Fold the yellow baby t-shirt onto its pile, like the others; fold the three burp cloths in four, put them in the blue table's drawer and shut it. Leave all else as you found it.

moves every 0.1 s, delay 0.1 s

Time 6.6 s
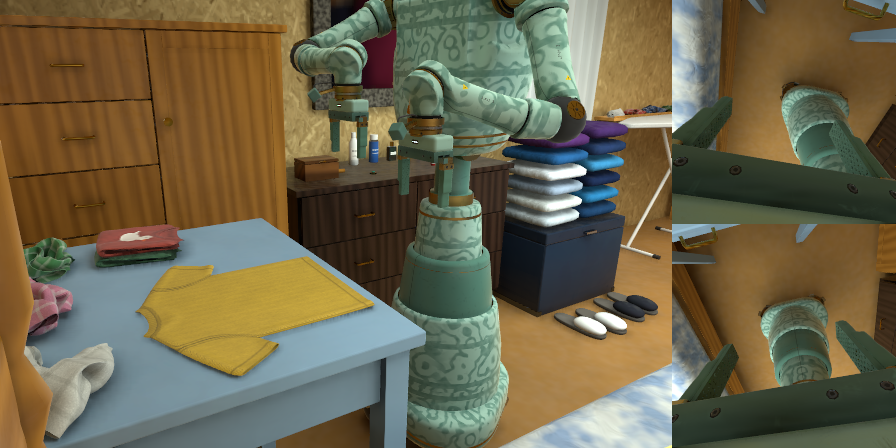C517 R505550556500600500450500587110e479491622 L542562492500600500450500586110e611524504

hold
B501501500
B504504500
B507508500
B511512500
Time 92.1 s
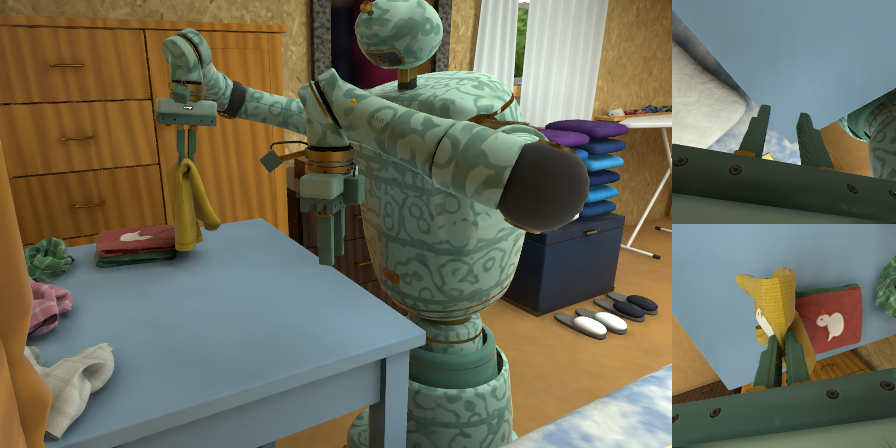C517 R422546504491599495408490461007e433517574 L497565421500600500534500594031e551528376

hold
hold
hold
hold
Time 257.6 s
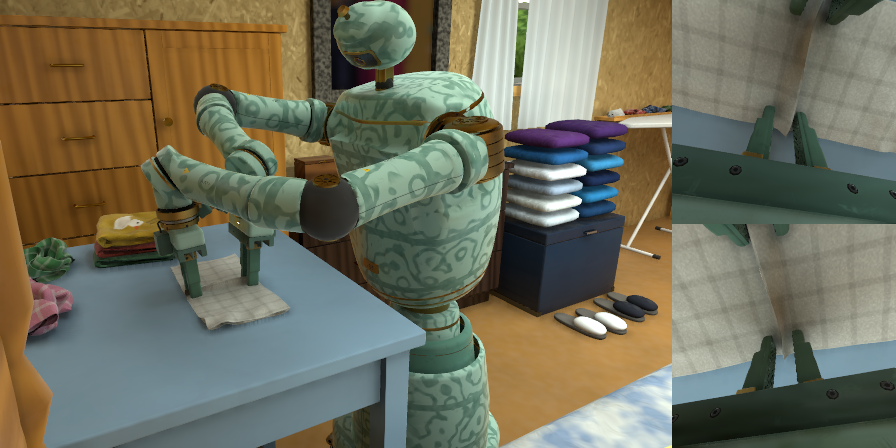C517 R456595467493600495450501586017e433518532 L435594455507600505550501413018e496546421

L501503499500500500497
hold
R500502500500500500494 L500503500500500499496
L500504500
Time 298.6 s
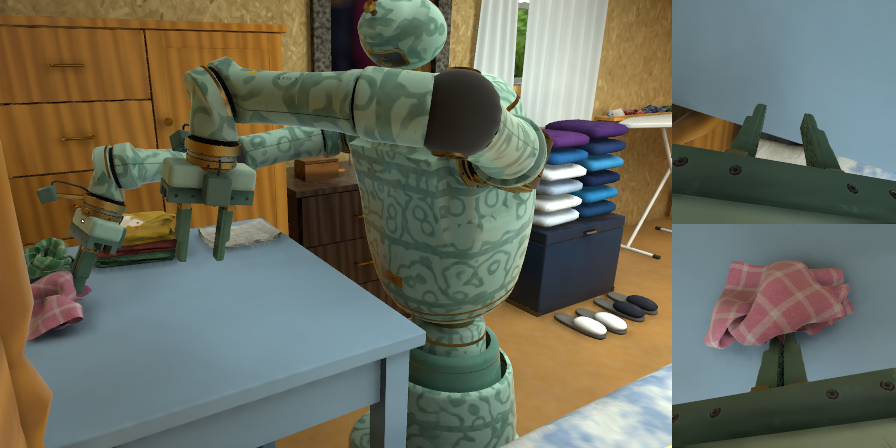C517 R388586444466589471435500576003e438545524 L452560410480598499585518550040e531511385

R533491511503502497500
R533495511503502496500
R533498511503502495500
R532499511503502495500
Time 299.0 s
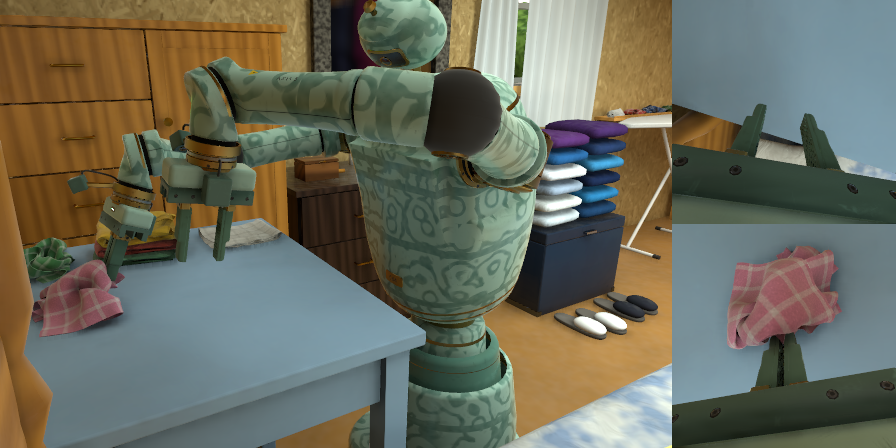C517 R403583448470592476437500578003e435545531 L452560410480598499585518550040e531511385

R532500511504502496500
R533500511504502496500
R533500511504502495500
R532500512503502495500
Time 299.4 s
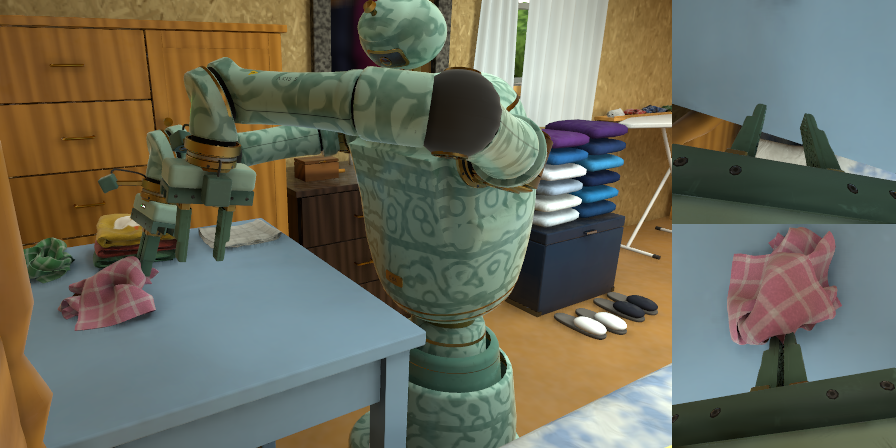C517 R415583452473594480439500580003e434544533 L452560410480598499585518550040e531511385

R532501512503502495500
R532500512504502496500
R532500512504502496500
R532501512503502495500
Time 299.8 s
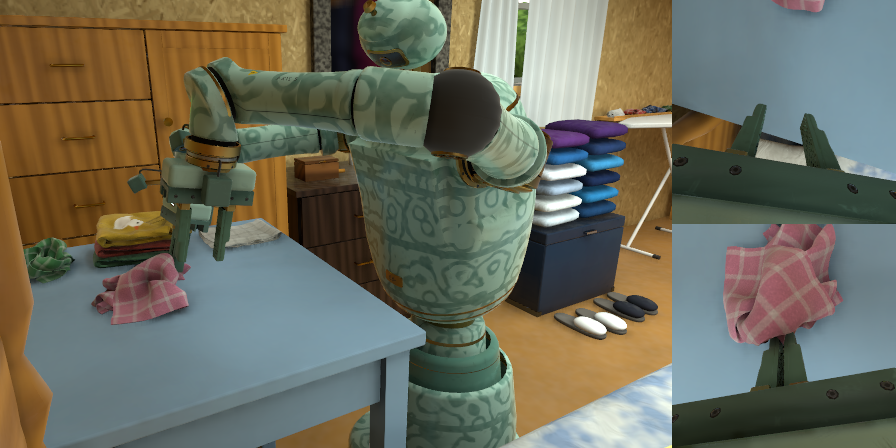C517 R429584458479597486442499581003e433541536 L452560410480598499585518550040e531511385

R532502512503503495500
R532503513503503495500
R532503513503503495500
R531504513503503496500
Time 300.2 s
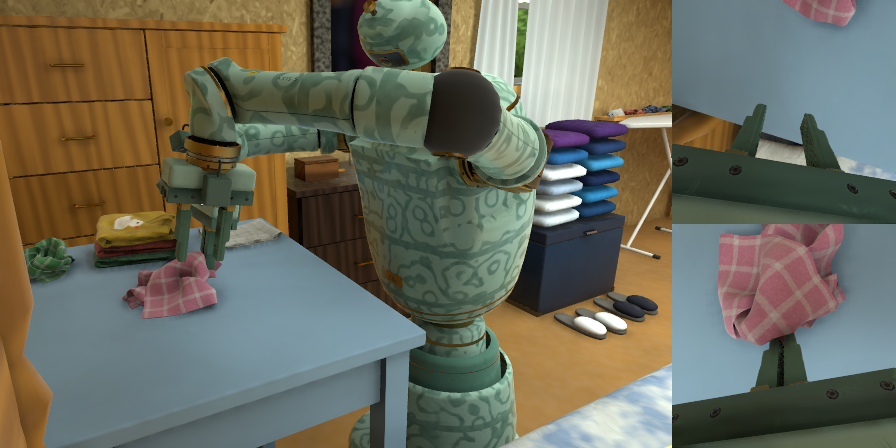C517 R441585462484598489445500583003e433539537 L452560410480598499585518550040e531511385

R531505513503503496500
R529505512503503496500
R525505511503503496500
R520504509502502497500
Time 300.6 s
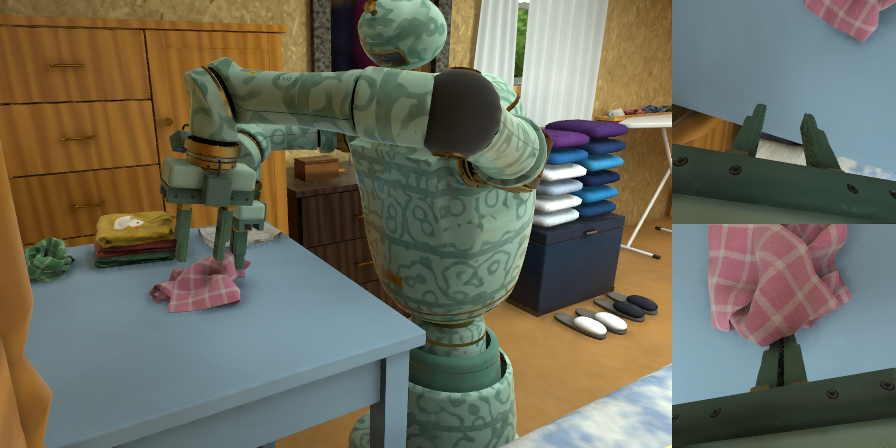C517 R453587467489599494448500586003e433537537 L452560410480598499585518550040e531511385

R514503506501501498500
R508501503
hold
R501499501
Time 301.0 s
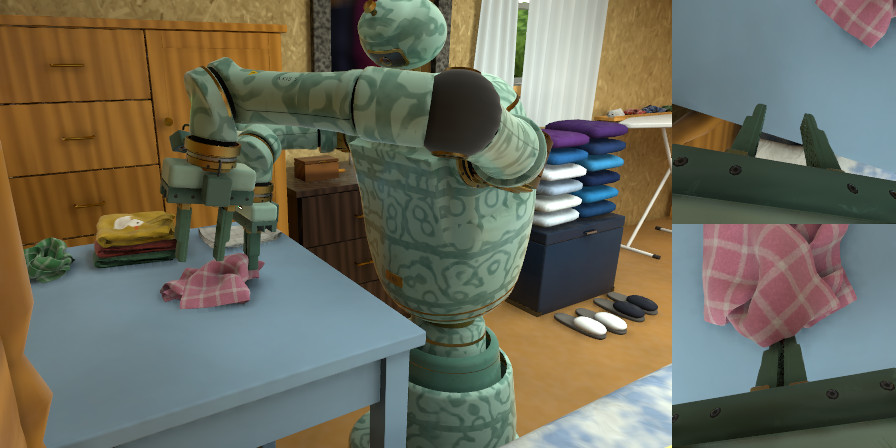C517 R458588469491600495449500586003e433536537 L452560410480598499585518550040e531511385

hold
L500500502
R501499500500501501500 L498501507500501499500
R501498500499501502500 L495503514500503498500
R501497501497500504500 L492506524500505496500
R501496501496500506500 L490510530500507496500
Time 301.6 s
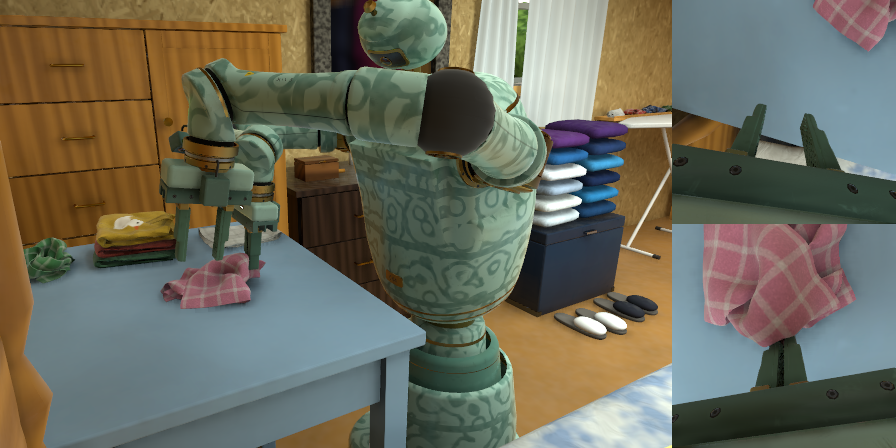C517 R458588469489599494450499587003e433535537 L451561413482598500587516547040e526511388

R502496502496500507500 L489512533500508495500
R502496501496500507500e500500501 L490513531500507495500
R502496501496500507500 L490514531499507495500
R502496501496501506500 L491516530499508496500
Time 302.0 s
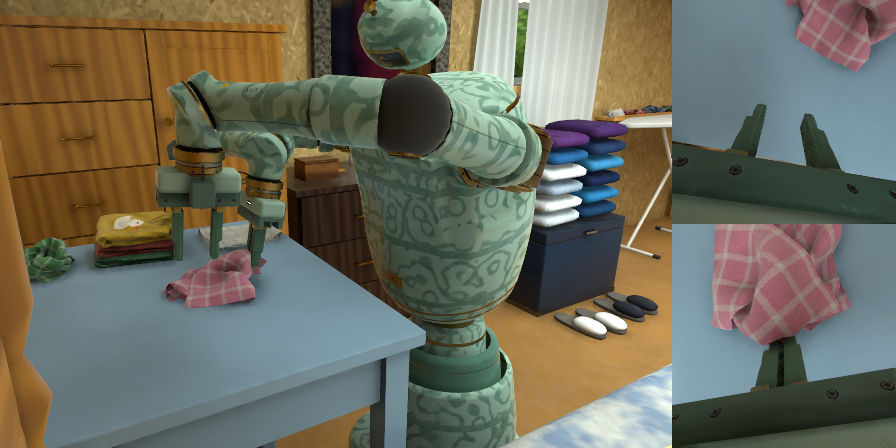C517 R458586469480597489450500586003e433534537 L446567427490599501592509538040e516513397

R502496502496501506500 L492518529499508496500
R502496501496500506500 L492519527499508496500
R502496502497500506500 L493519525499508496500
R501496502498500505500 L495519522499507497500
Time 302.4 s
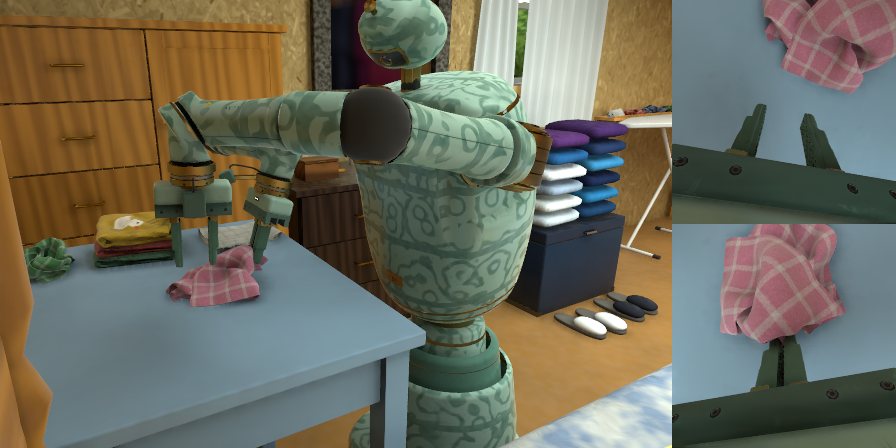C517 R459585470471594483450500587003e433532537 L442574438497600500596503527040e507517405

R501497501498500504500 L497515517500505498500
L498511512500504499500
R501498500499500501500 L499505506
hold
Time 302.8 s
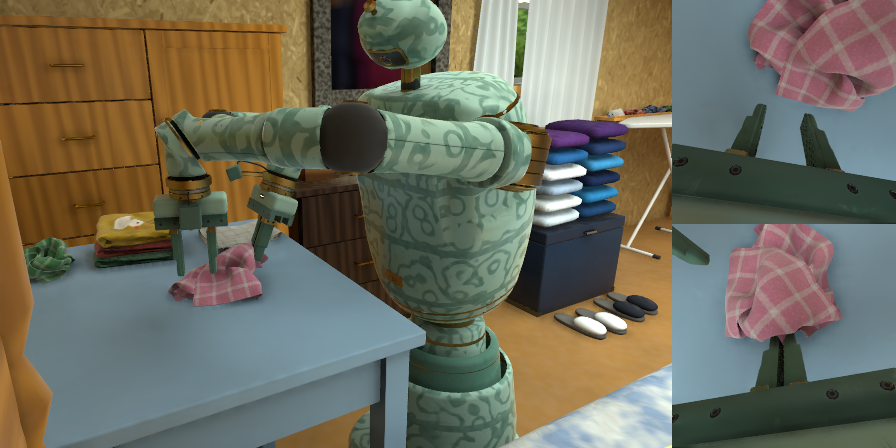C517 R459584470467593481450500587003e433531537 L441581445500600500598500519040e503521409

L500500500500500500500
hold
hold
L503502502
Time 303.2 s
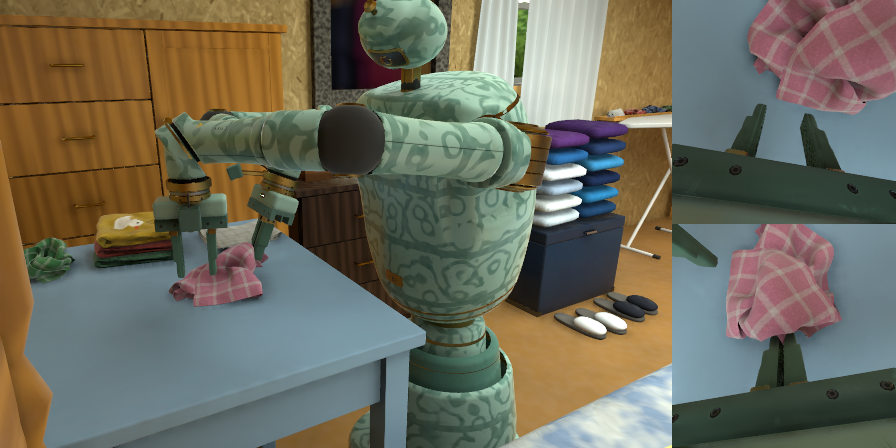C517 R459584470467592481450500587003e433531537 L440581445500600500598500519040e503521410

L506505503500501500500
L508510504500502500500
L509513505500503500500
R501500501 L510515505500503500500
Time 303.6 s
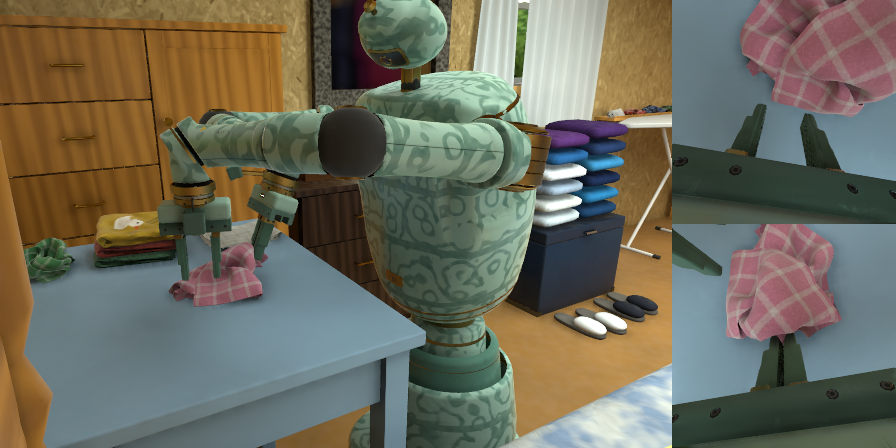C517 R459584470467592481450500587003e433531537 L443584446500600500598500517040e504523408

L509516505500503500500
L506515503
L503514501
L501512500
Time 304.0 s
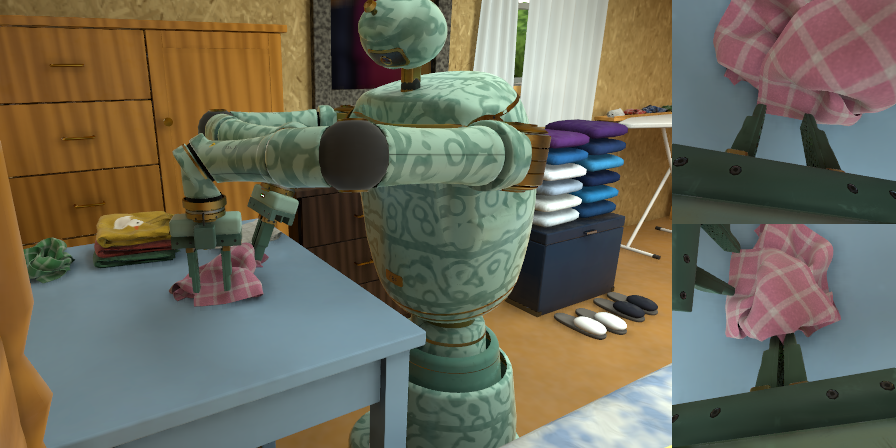C517 R459584470467592481450500587003e433531537 L445590448500600500599500514040e504526407

L500509500
hold
L501501501500500500497
hold
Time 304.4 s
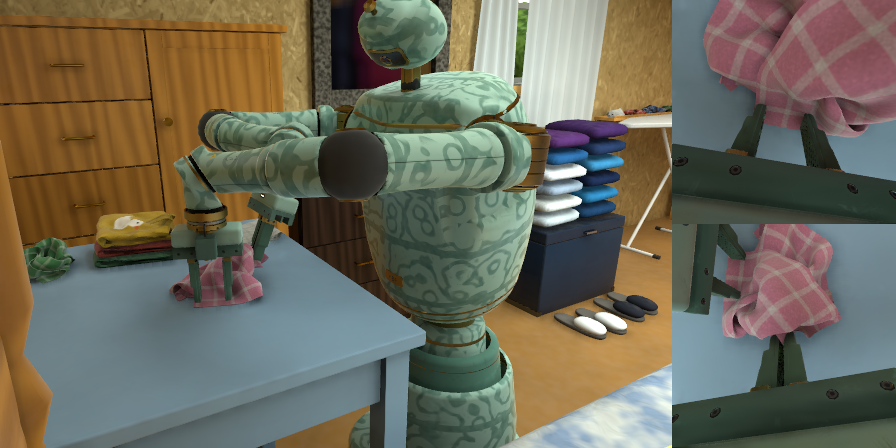C517 R459584470467592481450500587003e433531537 L445594448500600500599500514040e504528407

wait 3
L500500500
L500501500
L500503500
L500503500
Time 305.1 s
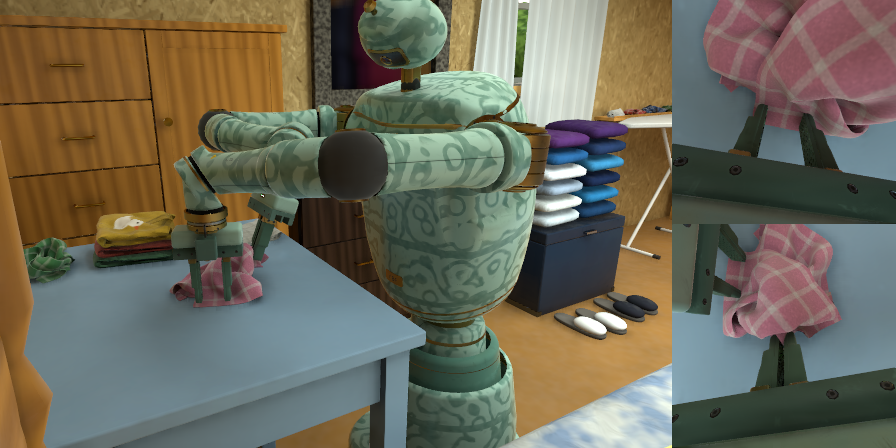C517 R459584470467592481450500587003e433531537 L445594448500600500599500514037e504529407

L500503500
L501504500
hold
L500503500
L500503500500500500494
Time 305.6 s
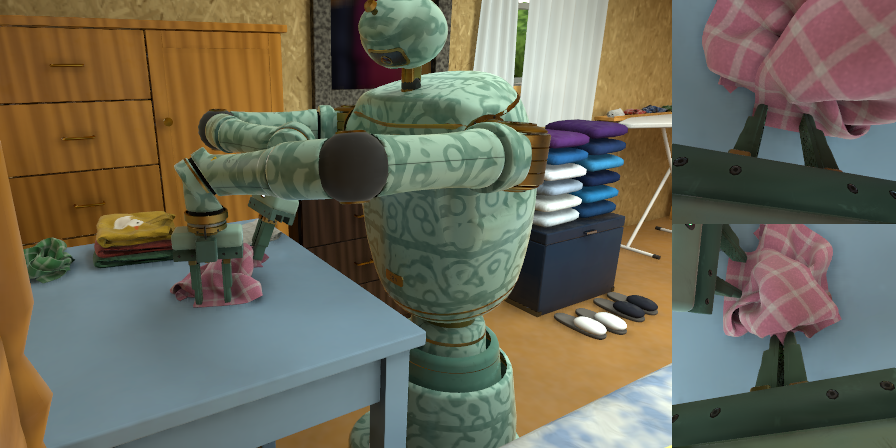C517 R459584470467592481450500587003e433531537 L445595448500600500599500514037e504529407

hold
hold
L501502500
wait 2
L500503500
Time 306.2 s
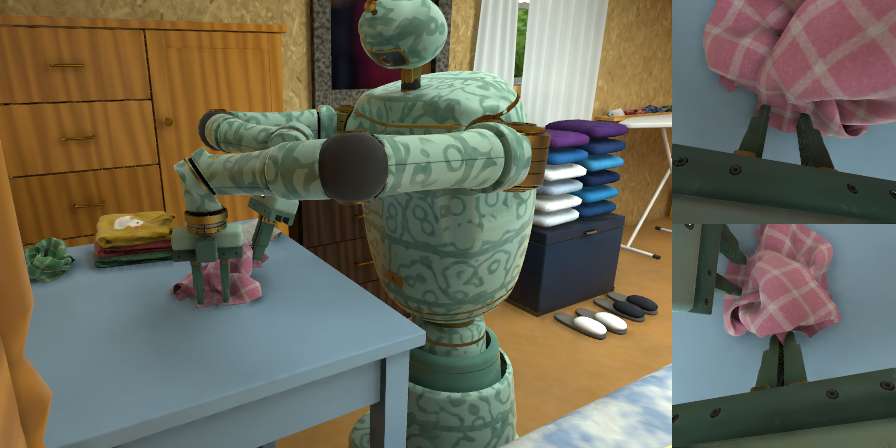C517 R459584470467592481450500587003e433531537 L445595448500600500599500514031e504529407

hold
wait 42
L501503500499500501493
hold
L500503499500500500500
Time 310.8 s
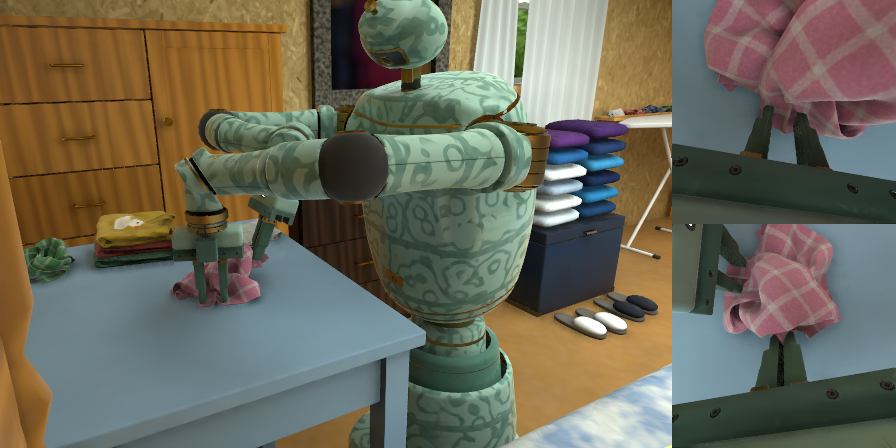C517 R459584470467592481450500587003e433531537 L445595448499600500599501514024e504529407

hold
L500503500500500500494
hold
hold
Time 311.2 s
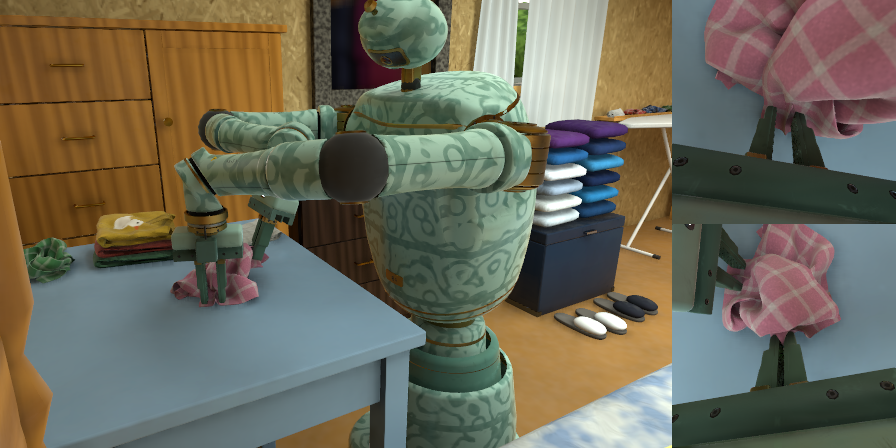C517 R459584470467592481450500587003e433531537 L445595448500600500599500514019e504529407

hold
L501502500499500500494
hold
L500503500
hold
L500503500500500500496
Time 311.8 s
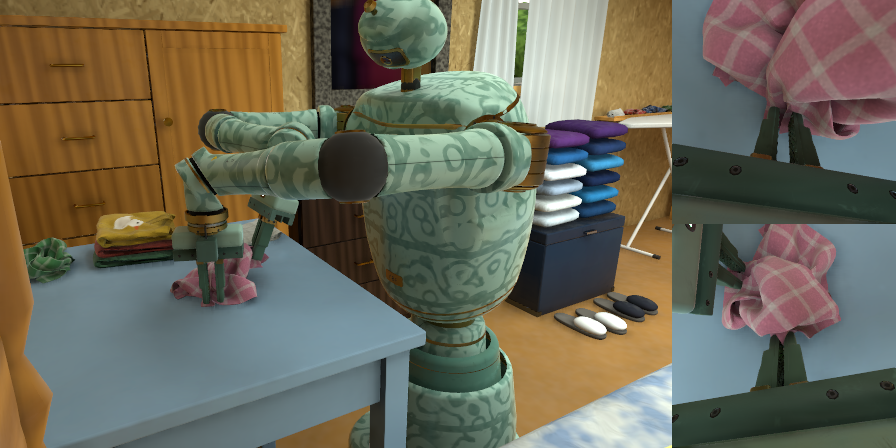C517 R459584470467592481450500587003e433531537 L445595448500600500599500514013e504529407

hold
L500503499500500500497
hold
hold
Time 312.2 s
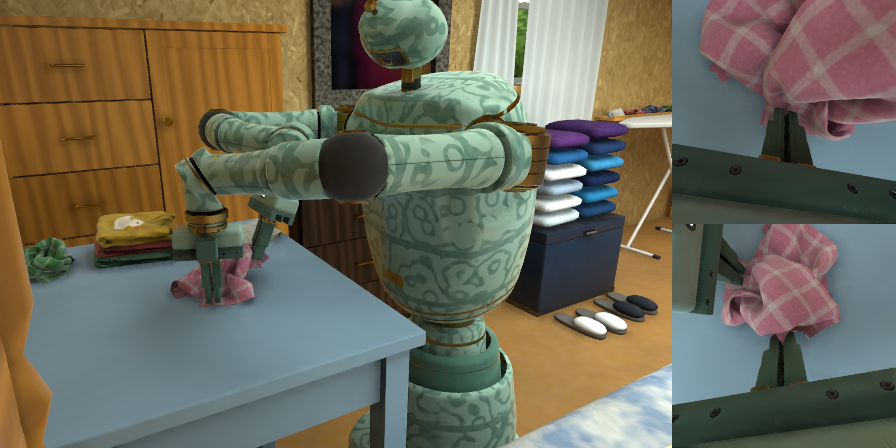C517 R459584470467592481450500587003e433531537 L445595448500600500599500514003e504529407

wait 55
R499494500501498500500 L500495496499498501500
R499489500502496500500 L500486493499495501500
R499482501503494500500 L499475489499492502500
R499478501504492501500 L499468487498489503500
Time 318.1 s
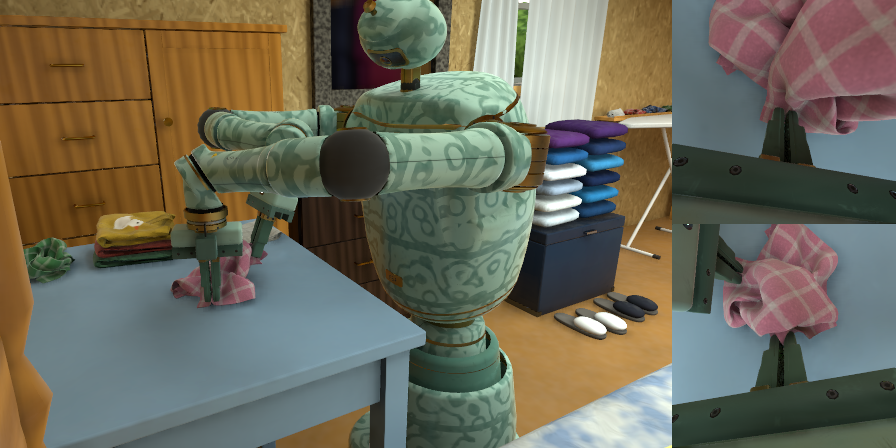C517 R459581470468593481447499585003e433528538 L445591446499600499598501519003e505525405

R497477500504491501500 L499467485498487503500
R497479499504490501500e500491502 L499470484499487503500
R496480498504489501500e500494501 L499473484500486504500
R495481497505489502500 L499474484500485504500
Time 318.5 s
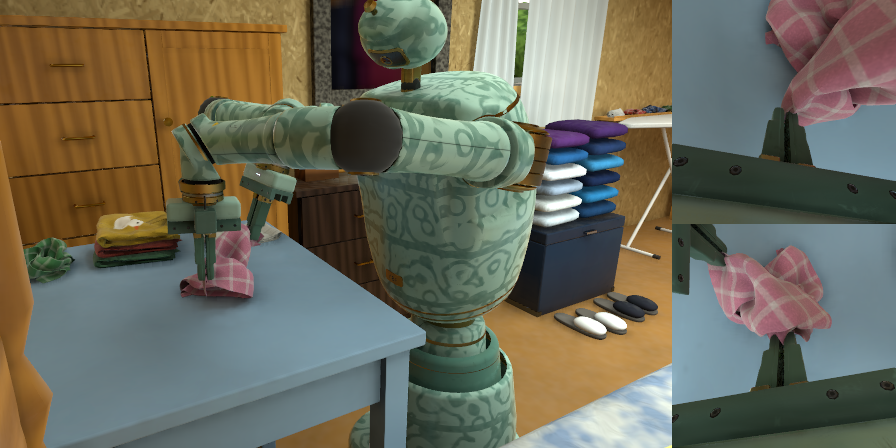C517 R458572470469593482436494576003e433524539 L445578439494600497593507536003e509517402

R494482496504488502500 L499475484500484504500
R494483496504488502500 L499477484500484504500
R493483496504488502500 L499478484500484504500
R492483495504489503500 L499479483500485504500
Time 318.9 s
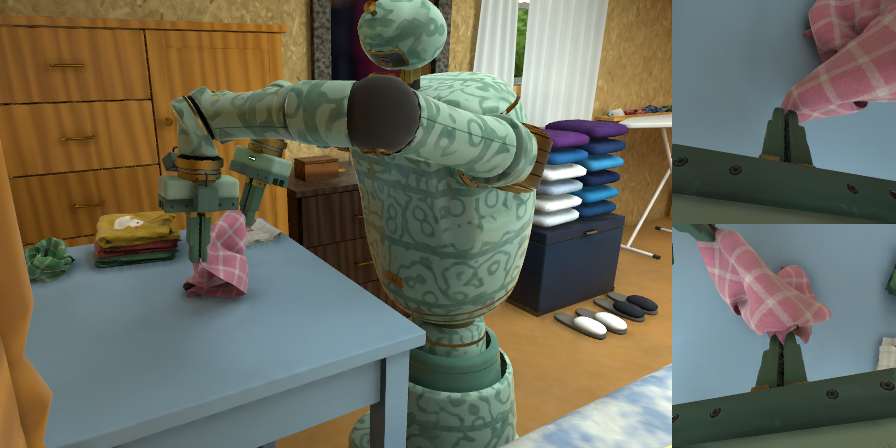C517 R455565469470594482424488564003e433521539 L444568433489599495582512556003e513510400

R491484495504488503500 L499479483500485504500
R491485495504488502500 L499480483500485504500
R490485495504488502500 L498480483500484504500
R489484494504489502500 L498480483500484504500
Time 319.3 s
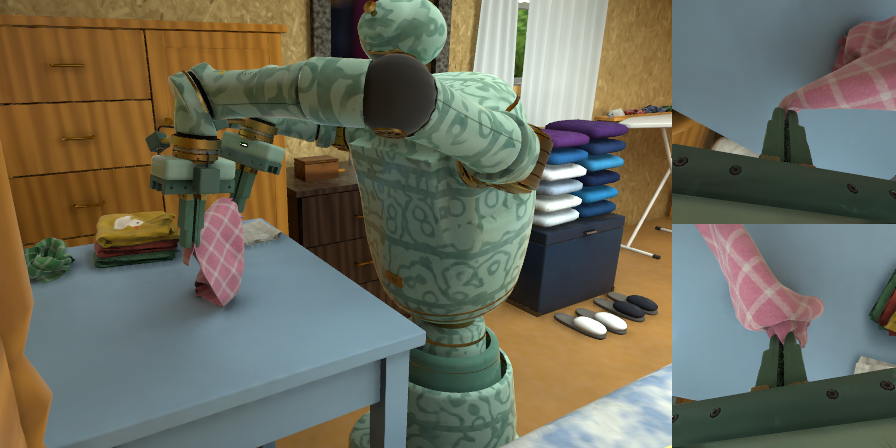C517 R452559467470594482416483551003e434519538 L444561426486599493569515571003e516506399

R489484493504488503500e501501495 L498480484500484504500
R489483492503488503500 L498480484501485505500
R488484491502488503500 L498480484501485505500
R486484490502488504500 L498480483502485505500
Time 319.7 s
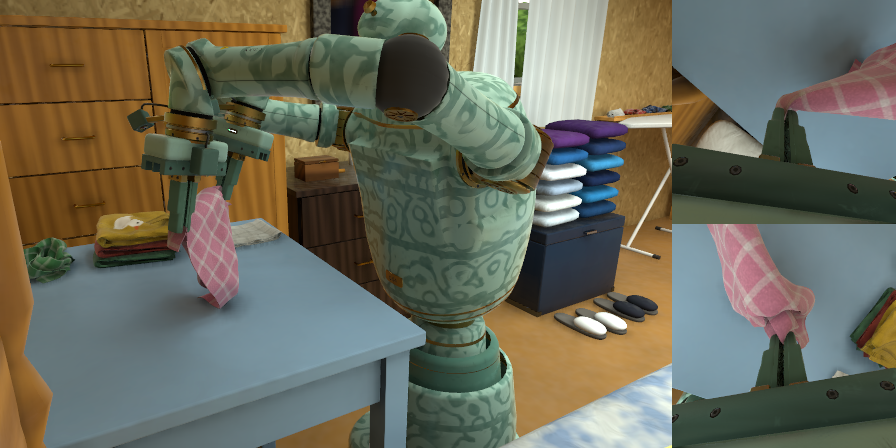C517 R446551463470594482408477533003e434519536 L442552418481598490548519586003e521500398

R485484488502487504500 L498480483502485506500
R484484486501487505500 L498481483502485506500
R484485485501487505500 L497481483502485505500
R483485484501487504500 L497481484502485505500
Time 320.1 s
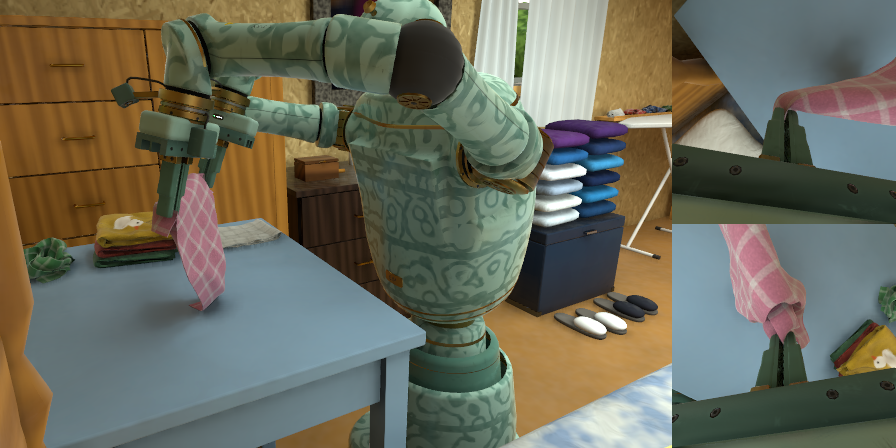C517 R440545458468592479405471515003e435520532 L441544411476596488526519595003e524497397

R482485483501488504500e504508484 L497482484502485506500
R481484482501488504500e505508482 L497481484502485506500
R481484482502487505500e506507482 L497481484502485506500
R481485482502487505500 L496481485501485506500
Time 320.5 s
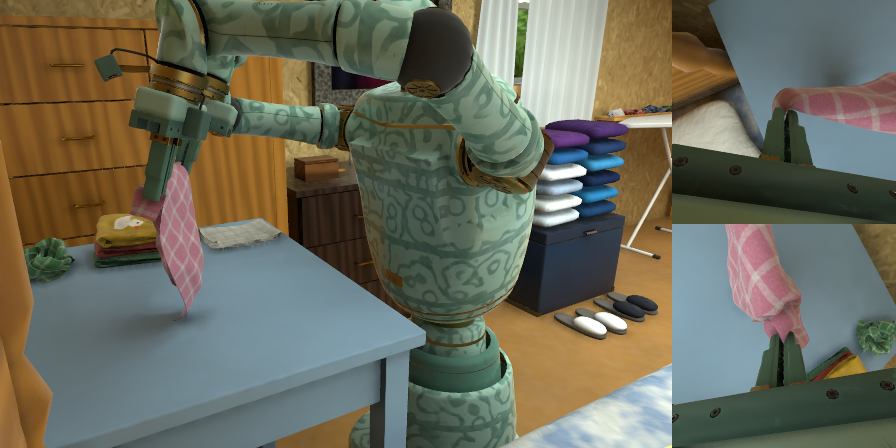C517 R433539452468592476406467499003e436522527 L440537405472595486506517598003e525495398

R481484482501487505500 L496482486502485506500
R481484483501488505500 L496482487502486505500
R481484484500488505500 L495481488502486506500
R480484484500488505500 L494481489503486507500e501491507
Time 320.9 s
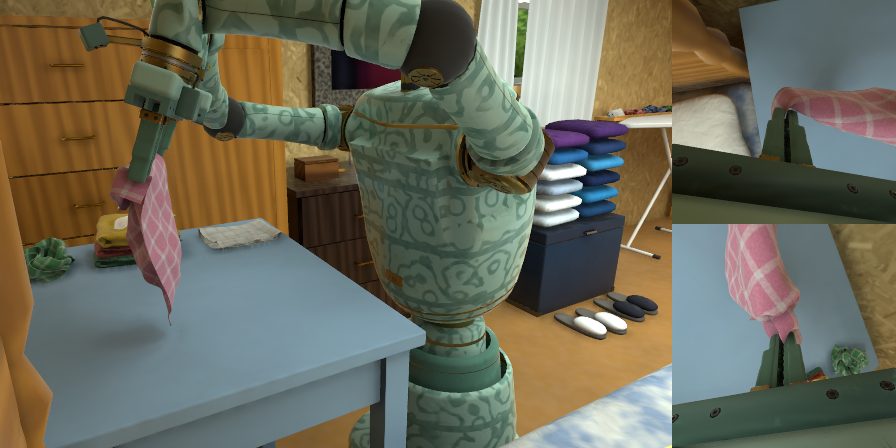C517 R424532443467590472410461479003e441523517 L438529398468593482482513597003e526491400

R480484484500489505500 L494481489503486508500
R480484483501489505500 L494480490503486508500
R481484484500490505500 L494482491503487507500
R483486486500491505500 L494484492502489506500
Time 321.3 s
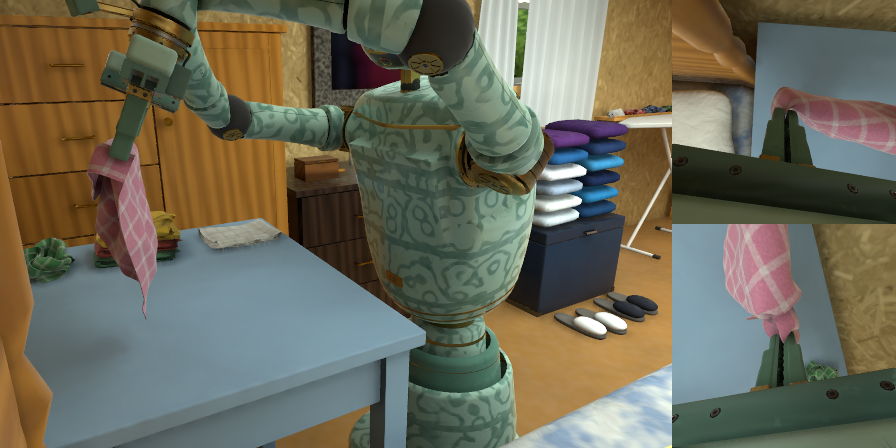C517 R415526436468589468418457463003e446520509 L435521394462590479461505592003e526489402

R486489490500493504500 L495488494502491505500
R491492493499495503500 L497491496501494504500
R495494496499497502500 L499495498500497502500
hold
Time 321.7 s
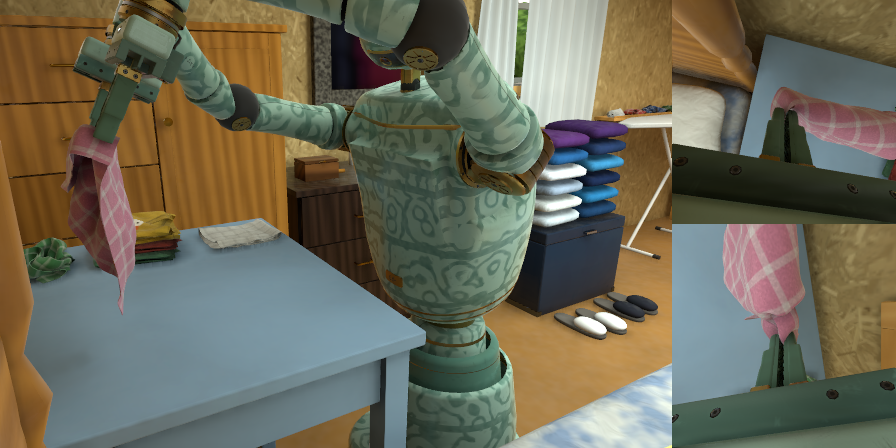C517 R410523433467588465423454456003e449517507 L433517391459588477451500587003e525488404

hold
hold
hold
hold
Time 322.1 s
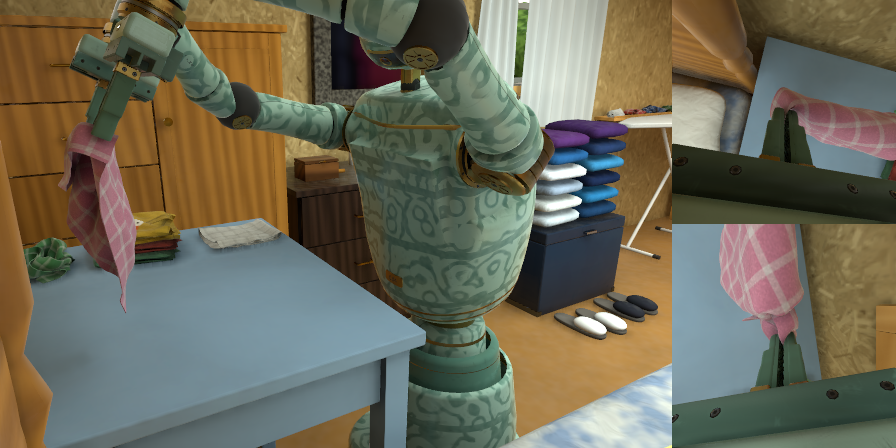C517 R409522432467587465424453456003e450516506 L433517391459588476450501587003e525488404

hold
hold
hold
hold
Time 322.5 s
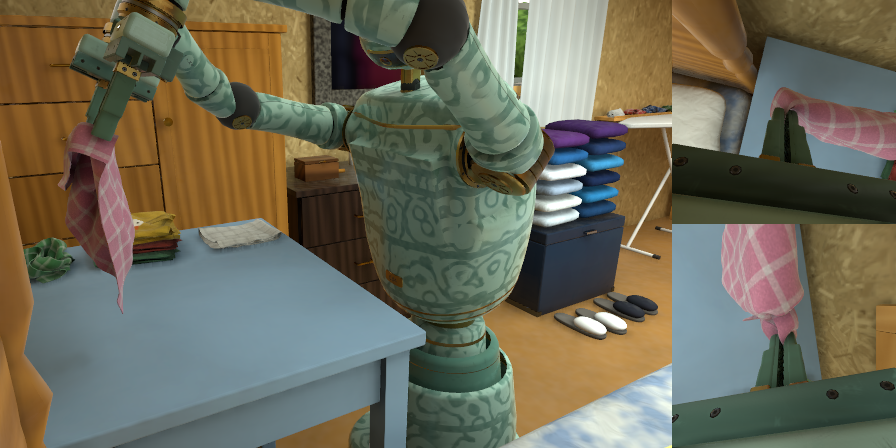C517 R409522432467587465424453456003e450516506 L433517391459588476450501587003e525488404

hold
hold
hold
hold
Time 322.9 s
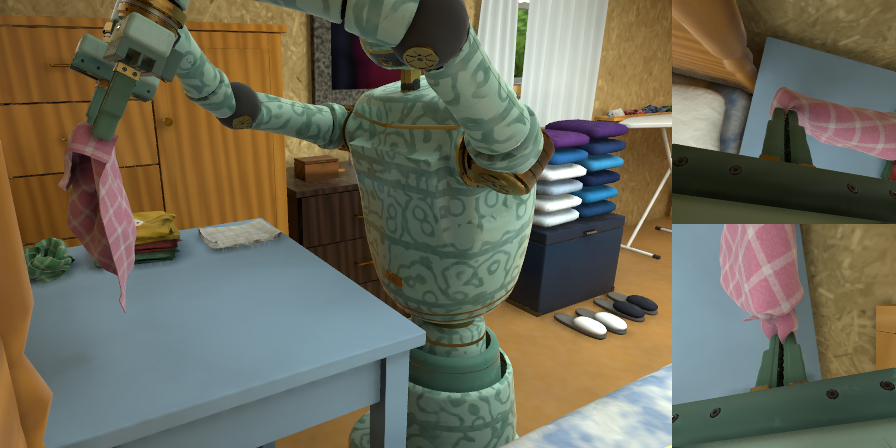C517 R409522432467587465424453456003e450516506 L433517391459588476450501587003e525488404

R502499501 L502499502
R508498505 L508498505
R516497509 L516496509501499500500
R525495515 L526495514
R532495519 L533495519
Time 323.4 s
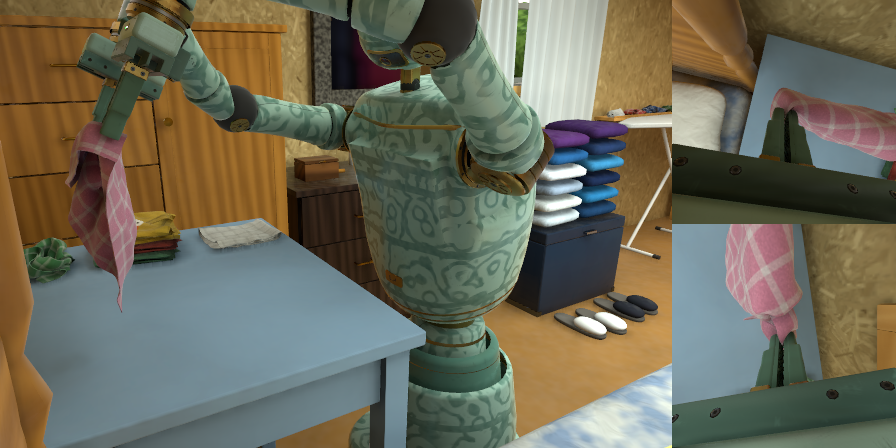C517 R414522434466587464424452456003e446519509 L437516394459588476450500586003e531485401

R536496522e485498524 L537496521e531493486
R536498522e486490527 L537497521e527498485
R536499522e489487525 L536498521e525501486
R536499521 L536499521e523502487
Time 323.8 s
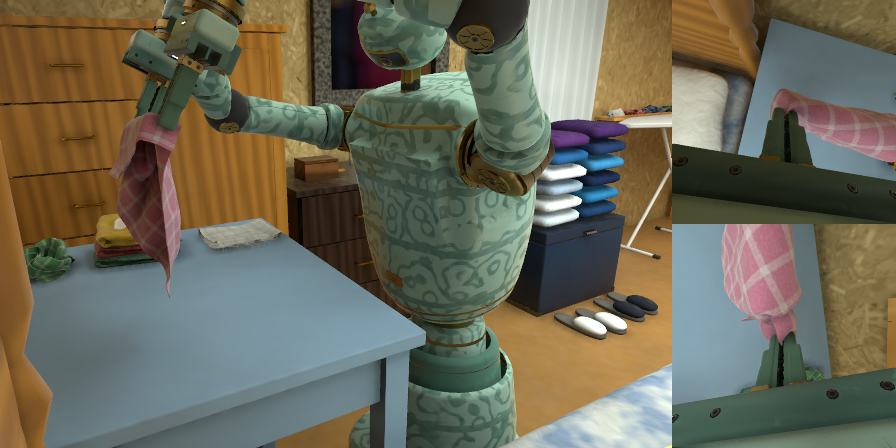C517 R428520443466587464424452456003e441517520 L452515402459588476450500586003e543483395

R538501523 L538500522501501499500e521503488
R540502524 L540502523501502498500e520505488
R542506525502500498500 L542506525500503497500e519507488
R542509525 L542509524499504496500e517507489
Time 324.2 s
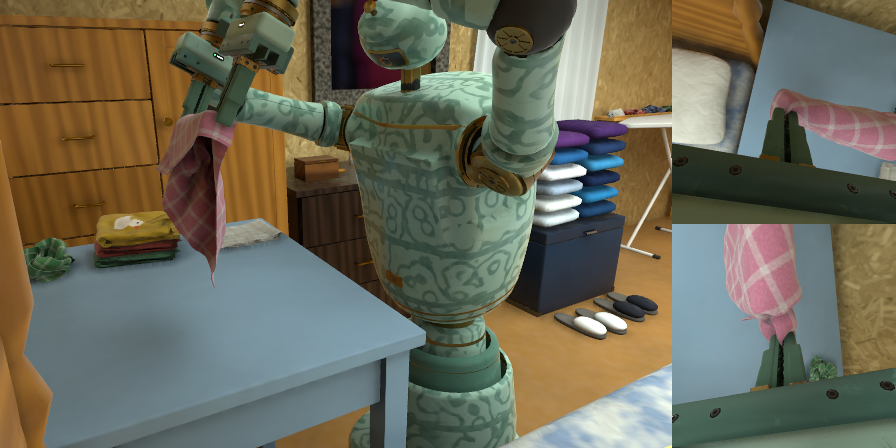C517 R444521452466587464424452456003e438511528 L468516411459588477451500587003e552485390

R535512521502500497500 L535512520499504496500e512505493
R524515514502500497500 L523515514499505496500
R505522503502500497500 L504522503499509495500
R489529493502500497500 L489529494497512493500
